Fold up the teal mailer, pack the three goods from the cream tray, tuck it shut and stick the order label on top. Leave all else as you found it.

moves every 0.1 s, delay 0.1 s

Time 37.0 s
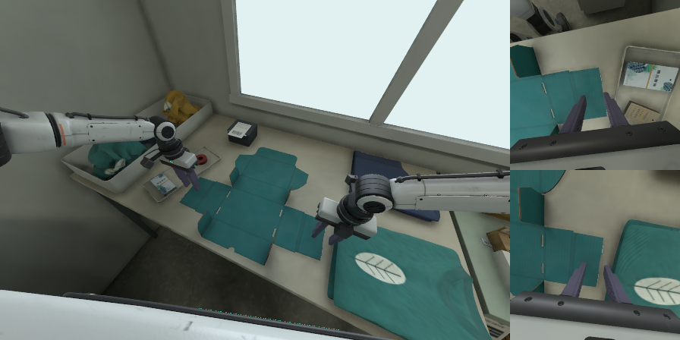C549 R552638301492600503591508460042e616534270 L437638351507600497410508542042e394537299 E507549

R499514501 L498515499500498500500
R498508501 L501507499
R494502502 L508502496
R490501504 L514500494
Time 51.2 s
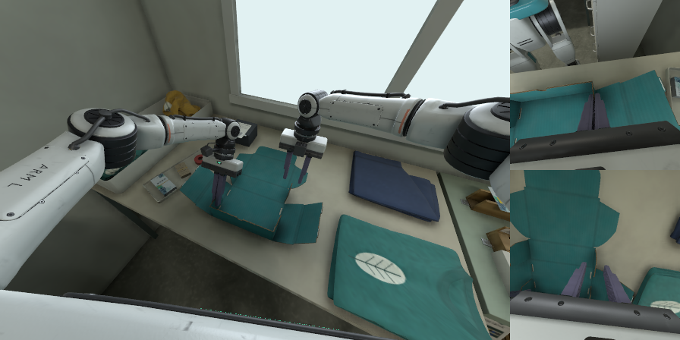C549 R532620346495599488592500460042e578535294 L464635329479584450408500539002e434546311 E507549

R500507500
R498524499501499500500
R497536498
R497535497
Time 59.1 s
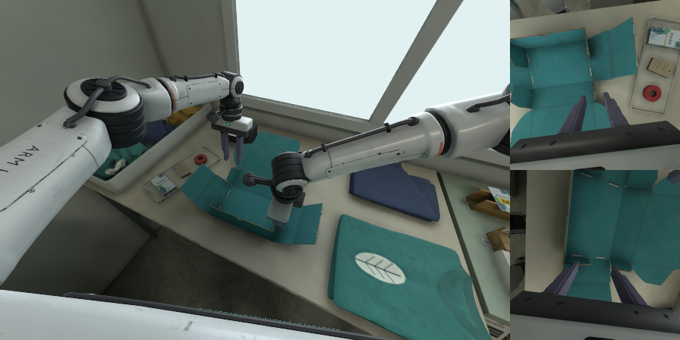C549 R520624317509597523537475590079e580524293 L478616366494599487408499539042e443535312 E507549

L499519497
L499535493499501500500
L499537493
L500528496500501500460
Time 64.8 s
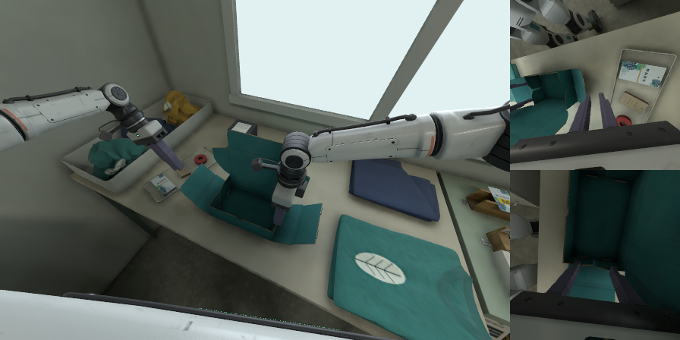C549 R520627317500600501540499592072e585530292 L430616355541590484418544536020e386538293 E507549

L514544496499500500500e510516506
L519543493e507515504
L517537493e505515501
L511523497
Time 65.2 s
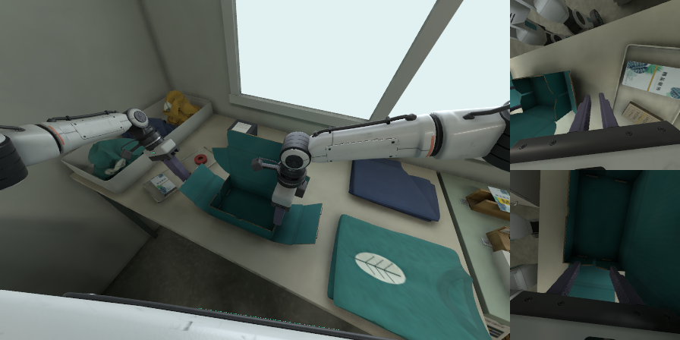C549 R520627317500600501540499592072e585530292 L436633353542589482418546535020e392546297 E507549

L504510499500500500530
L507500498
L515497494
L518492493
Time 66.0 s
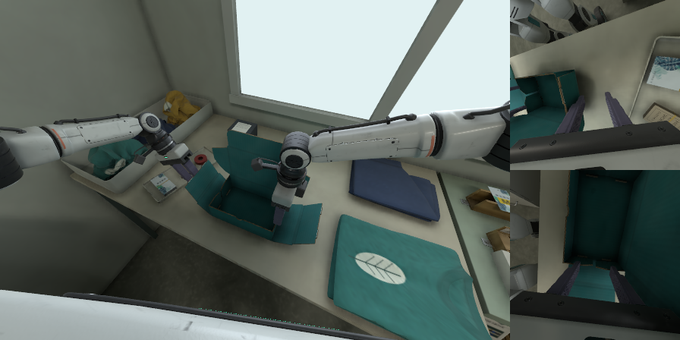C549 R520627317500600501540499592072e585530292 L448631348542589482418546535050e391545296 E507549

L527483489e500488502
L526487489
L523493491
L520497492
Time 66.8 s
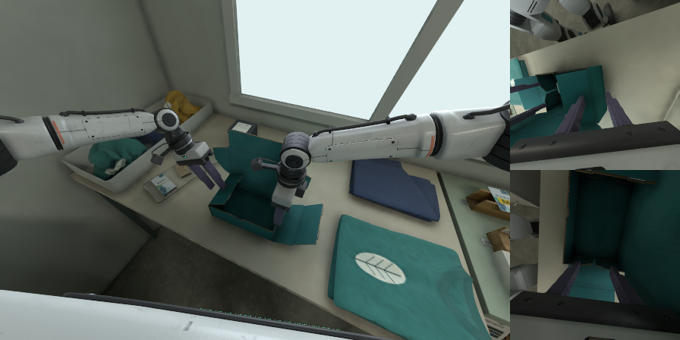C549 R520627317500600501540499592072e585530292 L467624340542589483418545535049e392541297 E507549

L509508495508500509500e503488503
Re499502501 L503509498513499510500e500484503
L500509499515499509500
L498509500516498508500
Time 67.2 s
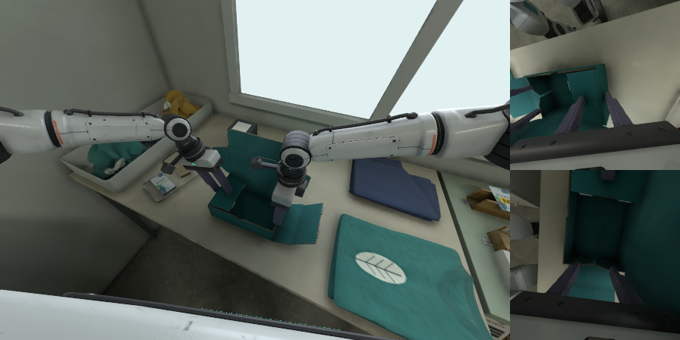C549 R520627317499600501540499592072e585530292 L471626338531595496413530540050e394537299 E507549

L497511500516498507500
L496511499516498506500
L496511499517497505500
L494514500518496504500
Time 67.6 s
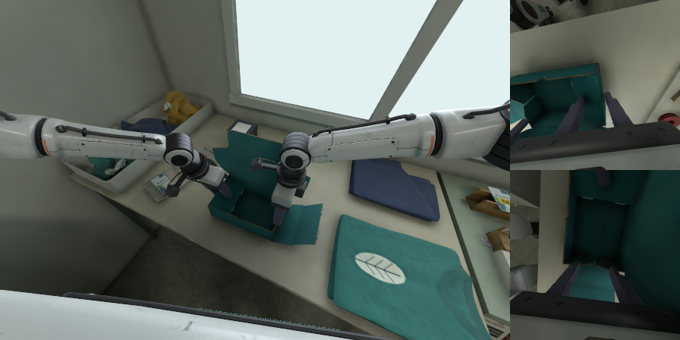C549 R520627317500600501540499592072e584530292 L470631337522595521410511542050e393534298 E507549

L493518501519496502500
L492519502519497499500
L492518502517499496460
L493513502511500496460
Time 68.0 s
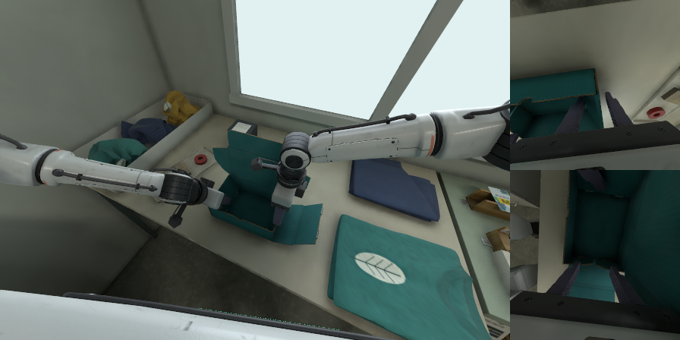C549 R520627317499600501540499592072e584530292 L468637337520587544408501540050e390541295 E507549

L496506502504500498460
L496502503501499501460
R503508498
L497502504
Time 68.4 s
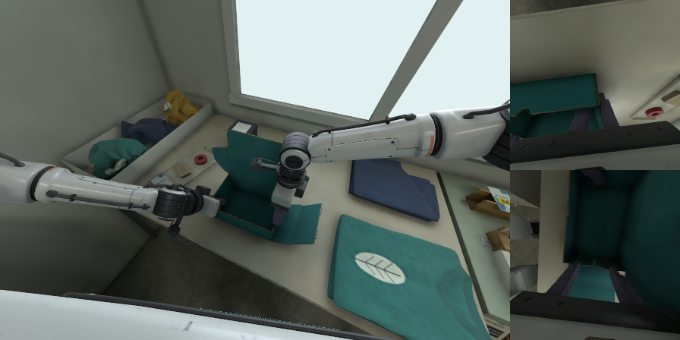C549 R519627317499600501540499592072e584530292 L467639337524581553408502540019e386547292 E507549

hold
hold
hold
hold
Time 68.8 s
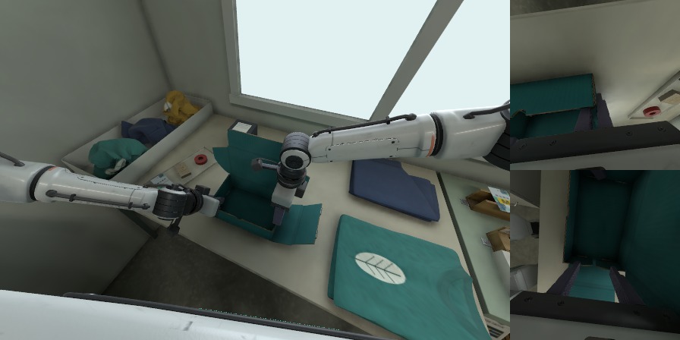C549 R520627317500600501540499592072e585530292 L466639337523582553408500539009e386547292 E507549

R498490499499500500500 L502503501499500500504
R493473501499500501495
R479469508501501503500
R467478512502501504500e479492506
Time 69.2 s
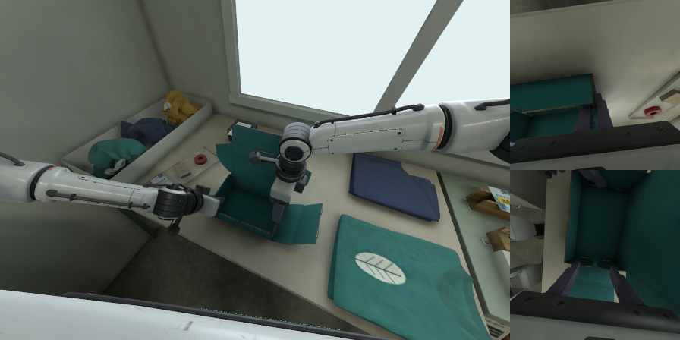C549 R518621317499600500539500592073e584527292 L466639337523582553408500540009e386547291 E507549

R457487516502500504500e471496508
R452491518502500505495e468502508 Le503497503
R451495519503500506500e468506507
R452498521503500507495e467509506
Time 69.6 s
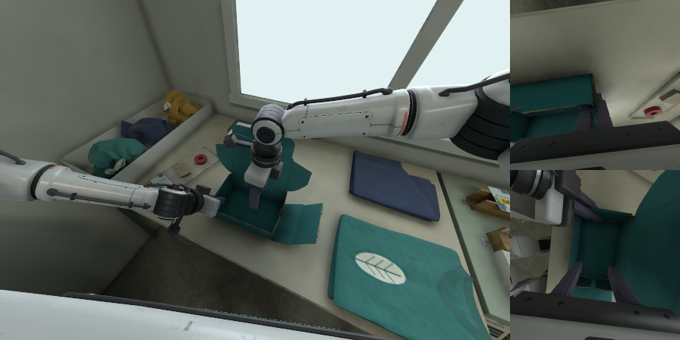C549 R498614324492600503540500592063e573526295 L466639337523582553408500540009e387546292 E507549

R453501524503500507500
R455504526503500506495
R458509526503500506500
R463514524503500505495
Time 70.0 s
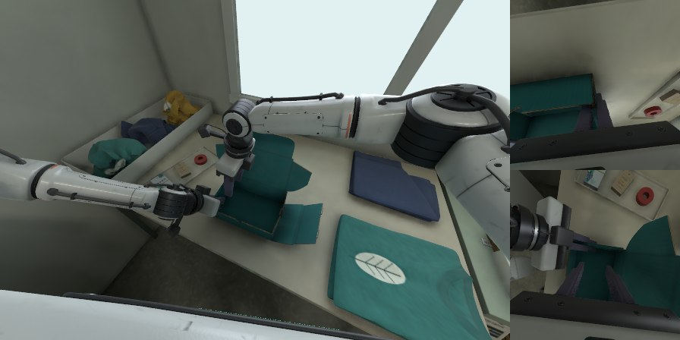C549 R478615335483598507540501592053e557531297 L466639337523582553408500540009e387546292 E507549

R474521518503500504500 L499504501
R485527511502501503495 L499507501
R494528506e492515497 L499510501
R499525503501500500495e494511498 L499512501
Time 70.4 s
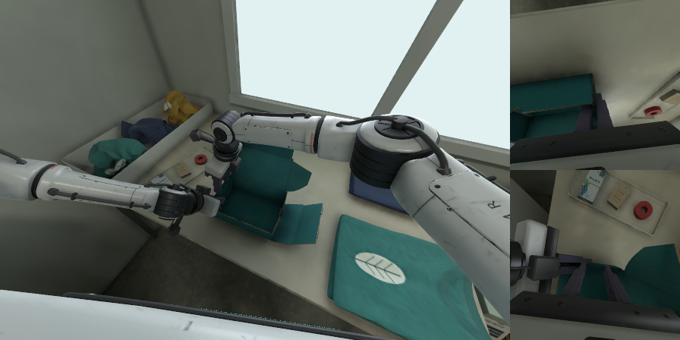C549 R468624341478597509540501591043e546541296 L466639337523582553408500540009e387546293 E507549

R500518501 L499513501
R501519501
R501519502 L499512501499500500504
R501520502500500499495
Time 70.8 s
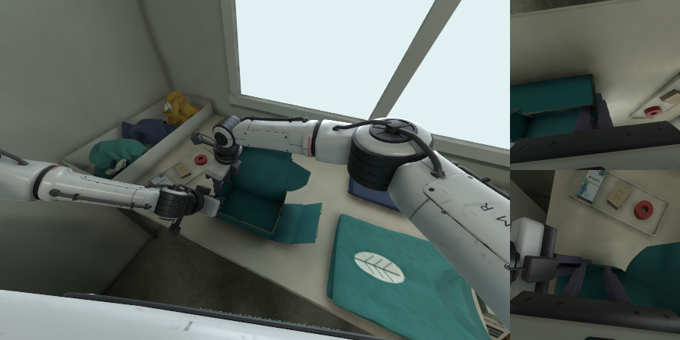C548 R468625342477597510540500592042e544542297 L466640338523581553408500540009e387546293 E507549

R501521502
R501522502
hold
R499503503499500500510 L499503503499500500500
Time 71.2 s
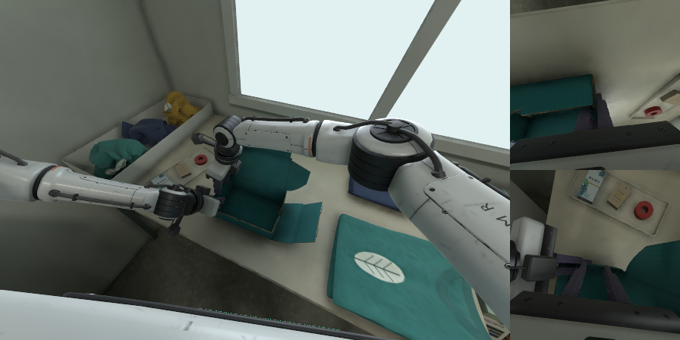C548 R468625342476597510540500592042e545542297 L466640338524581554408501540009e386547293 E507549

hold
R498503502500500500505
hold
hold
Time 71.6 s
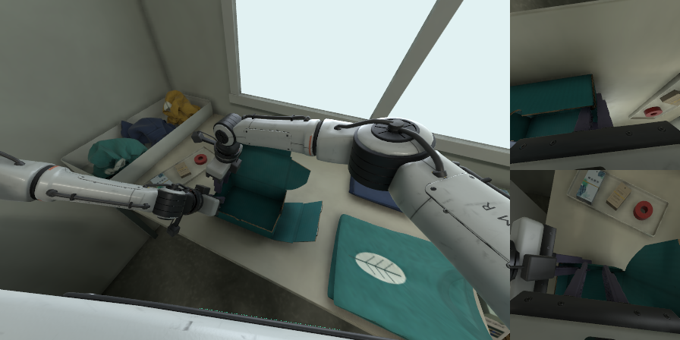C549 R468625341476597509540501592045e545542296 L466639338524581553408501539009e386546292 E507549

R502504504501500500495
hold
R503507504501500499495
R504511505 L500504499
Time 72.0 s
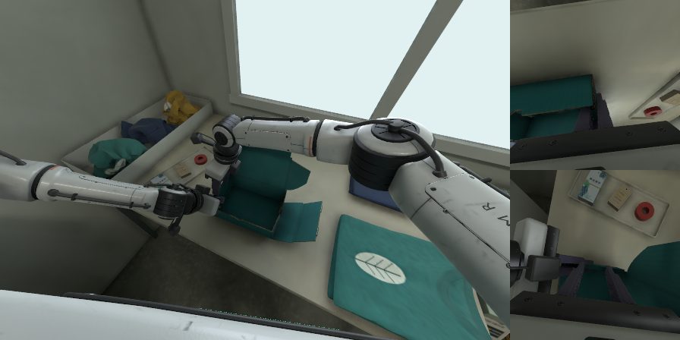C549 R467625341476597509540501592051e545542296 L466640338524581553408501539009e386546292 E507549

R504516505501501498500
R505521505501501498495
R505523505
R505524505501501498495
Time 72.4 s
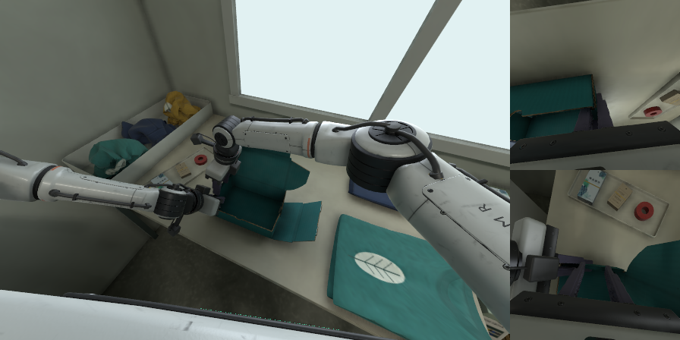C548 R467625342476597510540500592047e545543297 L466640339524581554408501539010e386547293 E507549

R505525505
R499502502499500500510 L499502502499500500500
hold
R498503502500500500505
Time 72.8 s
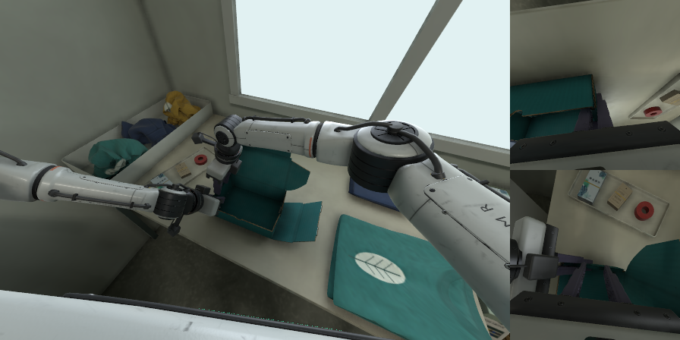C548 R468625342476597509540501592042e545543296 L466640338524581554408501539009e386547292 E507549

hold
R501504501500500499495 L500502501
hold
R499502497500500500460 L500502501500500500490
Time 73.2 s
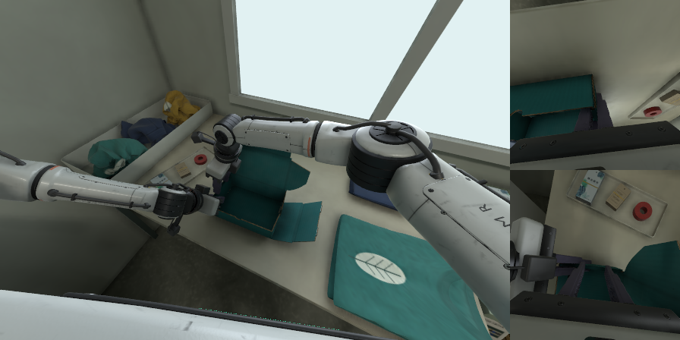C549 R468625342476597510540501592047e545543296 L466640338524581553408501539009e386546292 E507549

R501488496499501501460
R505470495499503501468
R517466493498507502500e527474505
R528477486496512503500
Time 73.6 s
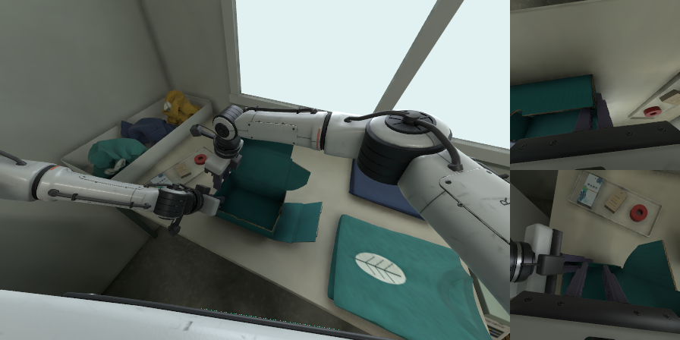C549 R469617341476596510543501590025e548539296 L466640338523581554408501539009e387546292 E507549

R538488482494517504500 L500501501
R544495478493520505500 L500500501
R547498477493521506500 L500499501
R547498477493521506500e556491486
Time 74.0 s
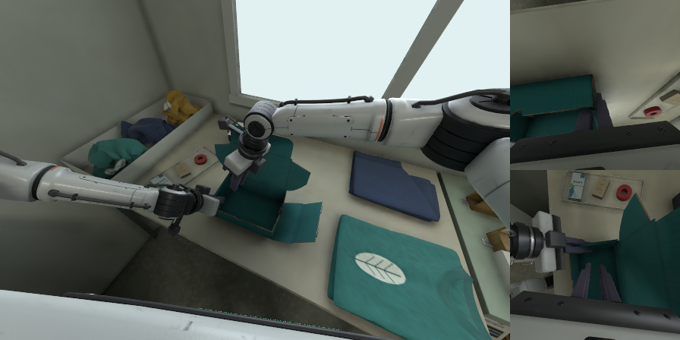C549 R486612332471595510565512575020e569532296 L466640338523581553408501539009e387546292 E507549

R547498477492521505500
R547498476492522505500
R547498477493522505500
R547498477493521505500
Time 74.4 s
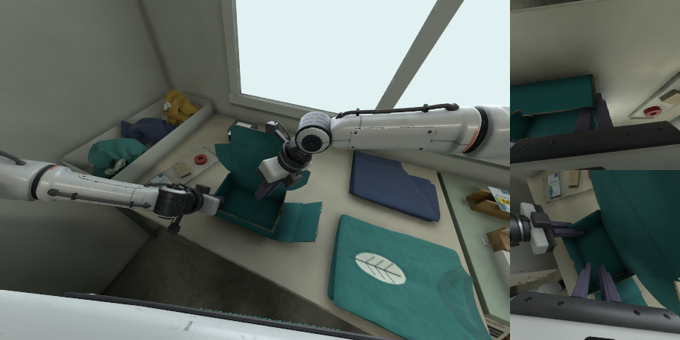C549 R506611322466594510584525549020e593529288 L466639338523581553408501539009e387546292 E507549

R547498477492521505500e547499464
R546498478492521505500e544499460
R546499478493520505500e542501455
R546500479493520505500
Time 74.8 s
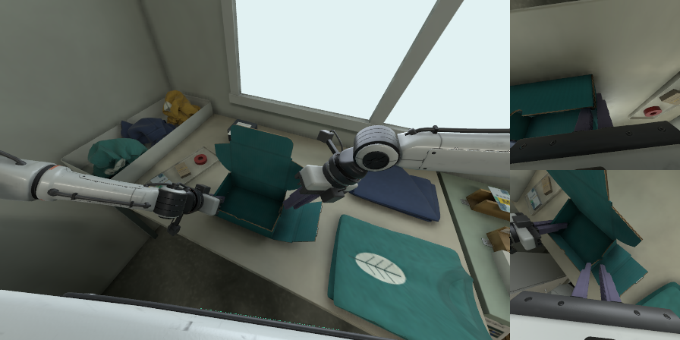C549 R524610313463592512591534521020e614529272 L466639338523581553408501539009e386546292 E507549

R547502482493521505500 L500500500
R547506484493521504500
R545509488493519504500
R542513491494518504500
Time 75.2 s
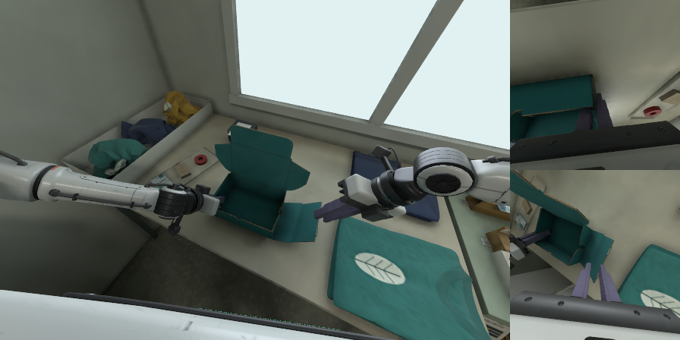C549 R547612304459590516589543484020e629533249 L466640338523581553408501539009e387547292 E507549

R528521495495514503500
R510530500497510502500
R494538505e495508518
R485542508e490509531
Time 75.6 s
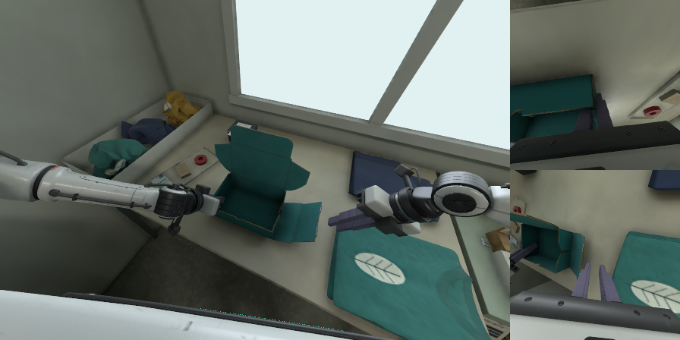C549 R556622303458589518582546465020e633537238 L466640338523581553408500539009e387546292 E507549

R483539509
R484533507
R490521503
R496507501500501500530
